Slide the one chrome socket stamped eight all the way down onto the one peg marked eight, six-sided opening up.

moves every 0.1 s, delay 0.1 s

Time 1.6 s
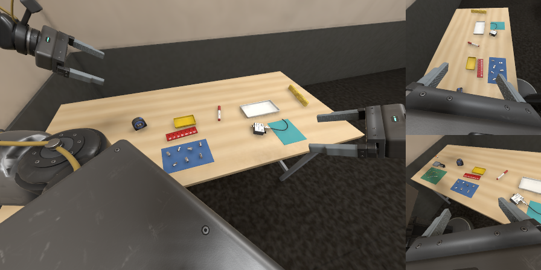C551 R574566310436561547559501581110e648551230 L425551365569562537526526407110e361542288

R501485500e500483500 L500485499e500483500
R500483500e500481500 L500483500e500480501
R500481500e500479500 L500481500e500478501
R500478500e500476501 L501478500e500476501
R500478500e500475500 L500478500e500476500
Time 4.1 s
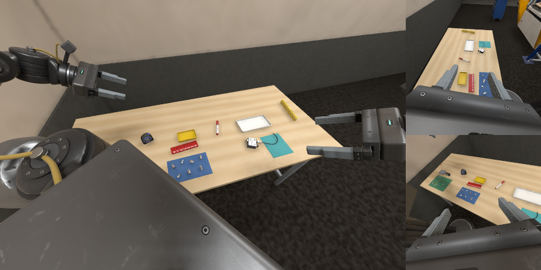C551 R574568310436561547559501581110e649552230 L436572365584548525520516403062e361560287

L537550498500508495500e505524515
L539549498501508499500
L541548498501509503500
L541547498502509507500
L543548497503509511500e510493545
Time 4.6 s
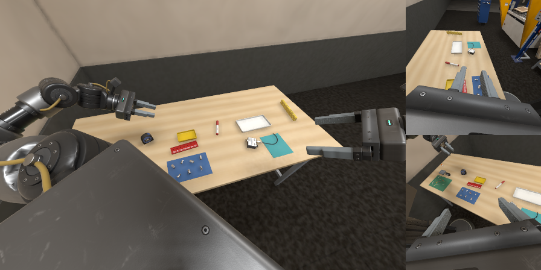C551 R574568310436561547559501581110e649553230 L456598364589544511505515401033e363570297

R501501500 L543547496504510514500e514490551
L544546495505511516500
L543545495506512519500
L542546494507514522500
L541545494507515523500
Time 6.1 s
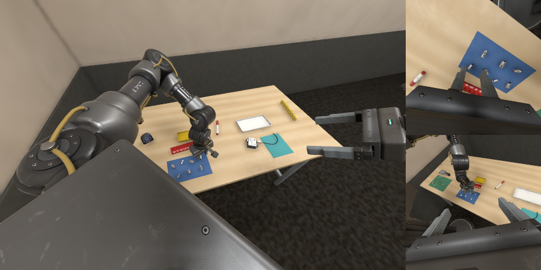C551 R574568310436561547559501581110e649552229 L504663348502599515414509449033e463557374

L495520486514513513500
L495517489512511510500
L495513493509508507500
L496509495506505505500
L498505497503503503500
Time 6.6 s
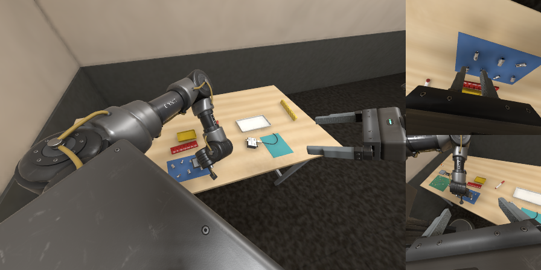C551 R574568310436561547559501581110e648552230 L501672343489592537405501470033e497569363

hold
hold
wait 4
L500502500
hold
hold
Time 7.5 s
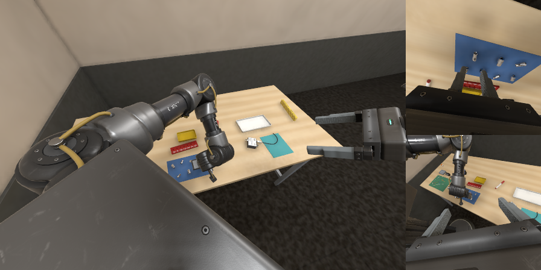C551 R574568310436561547559501581110e648552230 L501673342488591539404500471033e501571360

hold
L500508500502498500500
L501515500503497500500
L501521499504496501500
L501523500504496501500
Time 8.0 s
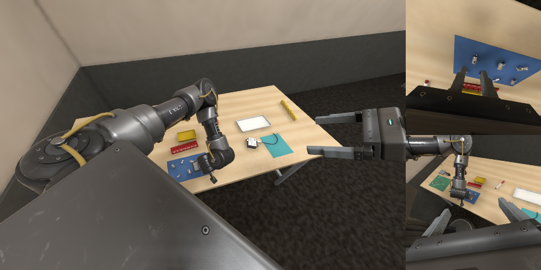C551 R574568310436561547559501581110e649552230 L502677342487590541405500468033e502574359

L500522500503497501500
L499519502502498501500
L499514502
L499510502
hold
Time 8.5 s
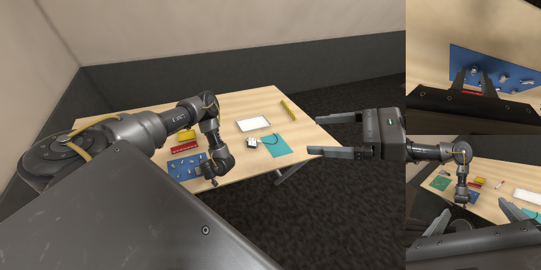C551 R574568310436561547559501581110e649552230 L501686343483588544407500464033e504583354

hold
hold
L500501500500500500467
hold
hold
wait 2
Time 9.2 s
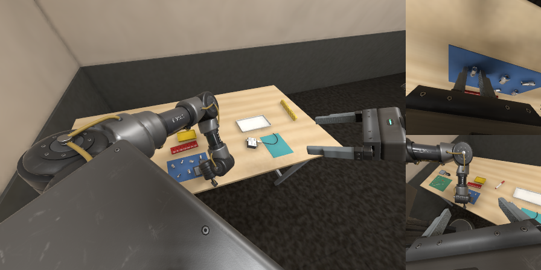C551 R574568310436561547559501581110e649552230 L501687343483588544407500464019e503584354

hold
hold
hold
L499488501498497495500
L497475503496493490500
L490475510493488485500
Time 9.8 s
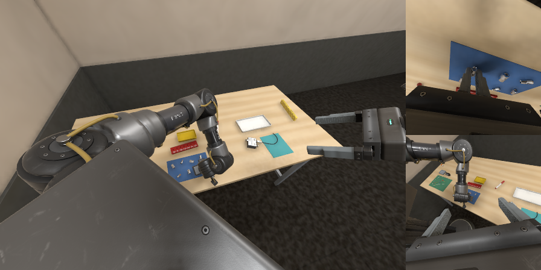C551 R574568310436561547559501581110e648552230 L501683343486590542408504462011e502582356

L483483516490484480500
L480491520489482477500
L479497521489482476500e375485521
L478500522489482476500
L480500522489482475500e372502482
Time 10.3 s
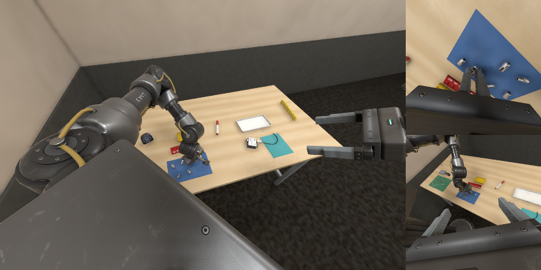C551 R574568310436561547559501581110e649552229 L493677352511596525429525434011e459570372

L480500522490482475500e384507468
L479499524491483475500e410503464
L478499525490483476500
L478500525490482475500
L478501524490482475500
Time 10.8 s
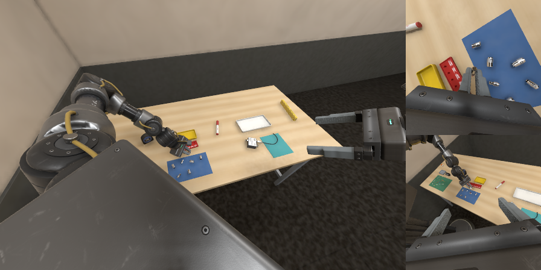C551 R574568310436561547559501581110e649552230 L482676364545588516468532411011e409571360

L478501523490482476500
L478500523490482476500
L479501522490482477500
L482504519491483478500
L486507515491484479500
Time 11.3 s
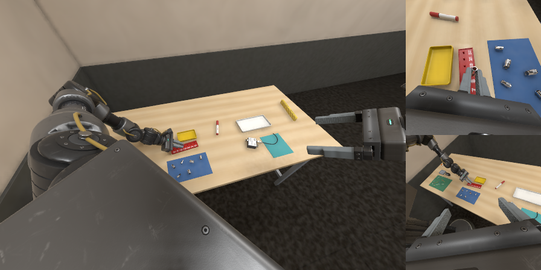C551 R574568310436561547559501581110e649552230 L471675376572566521511518402011e396573351

L491509509493487482500
L495510504494489486500
L498509502496492490500
L499507500497495493500
L500504500499497497500
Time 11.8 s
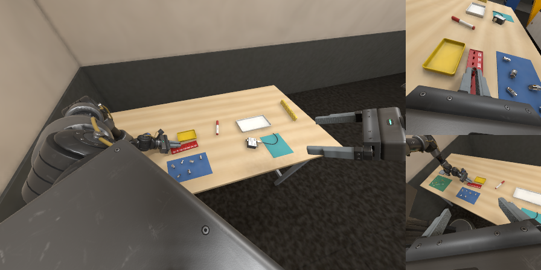C551 R574568310436561547559501581110e649552229 L468679380583548529533501406011e398585348

hold
L500502500500500500500
hold
L500501499
hold
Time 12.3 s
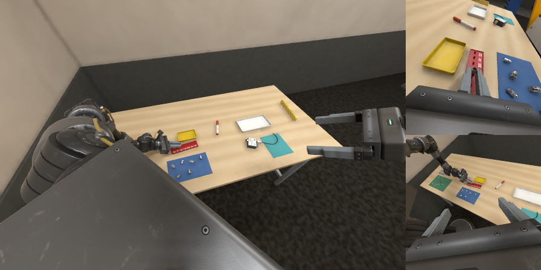C551 R574568310436561547559501581110e649552230 L468680380583547530534500406011e399587348

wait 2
L500502500
L500503500
L500504499
L499505499
L500506500
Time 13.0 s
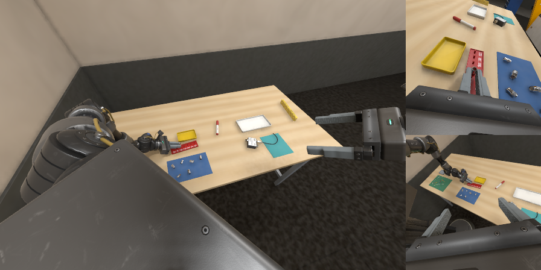C551 R574568310436561547559501581110e649552229 L468680380583547530534500406011e399588348

L500506500
L500506500
L500506500
L500506500
L500506500
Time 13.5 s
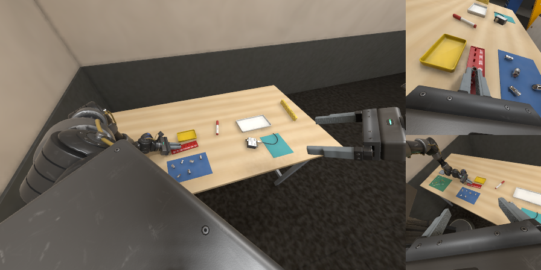C551 R574568310436561547559501581110e649552229 L467683380583547530534500406011e400590347

L500505500
hold
hold
L500501500
hold
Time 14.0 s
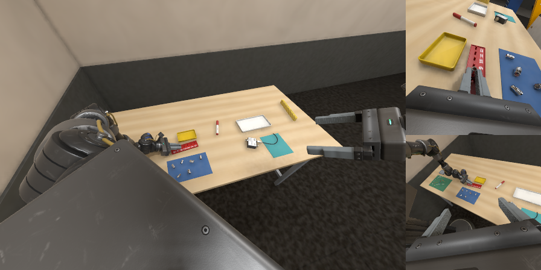C551 R574568310436561547559501581110e649552230 L467684380583546530534500406011e401592347

hold
hold
L500501500500500500512
hold
hold
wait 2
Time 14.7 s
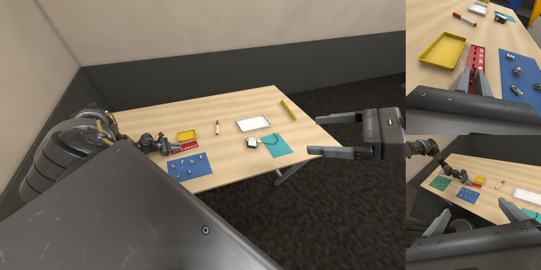C551 R574568310436561547559501581110e649552230 L468684380583547530534500406023e401592347

hold
L499500500
L497497499
L493492497
L490487496
L487481495500500501500
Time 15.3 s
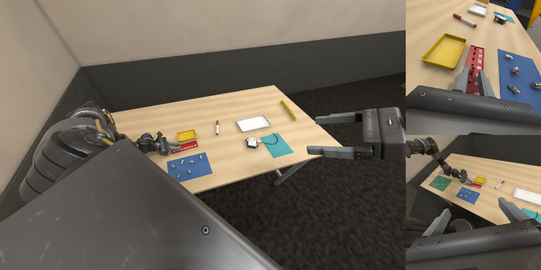C551 R574568310436561547559501581110e649552229 L466682379583547530534500406023e399590347

L484474494498500505500
L481469493497500508540
L481467492496500509540
L482468492496500509540
L485473494497501507535
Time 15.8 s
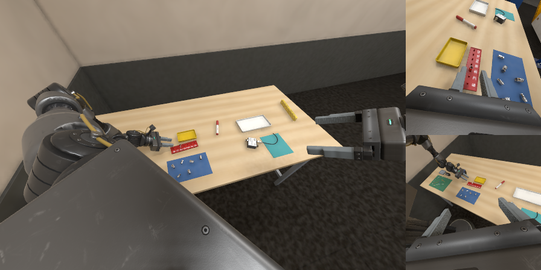C551 R574568310436561547559501581110e649552229 L457666376577557529535500406039e388570344

L489482495498501505500
L495492498
hold
L500502500
L500501500
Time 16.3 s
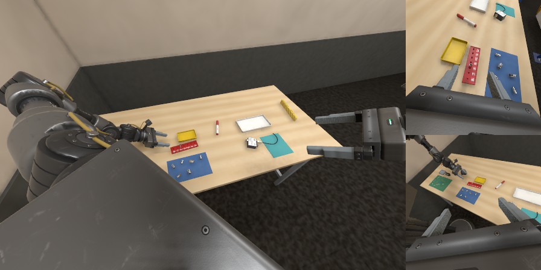C551 R574568310436561547559501581110e649552230 L453660374573562527535500406066e381559339

hold
hold
hold
hold
hold
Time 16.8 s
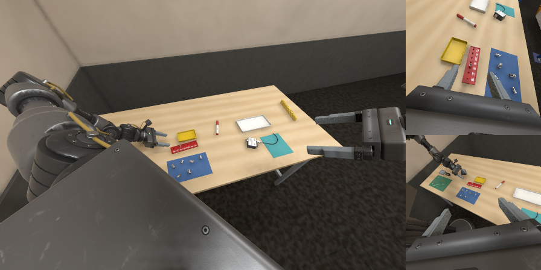C551 R574568310436561547559501581110e649552230 L453659374573562527535500406066e381559339

hold
hold
hold
hold
hold
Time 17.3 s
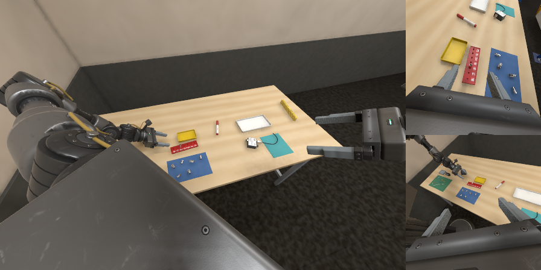C551 R574568310436561547559501581110e649552230 L453660374573562527535500406066e381559339

done
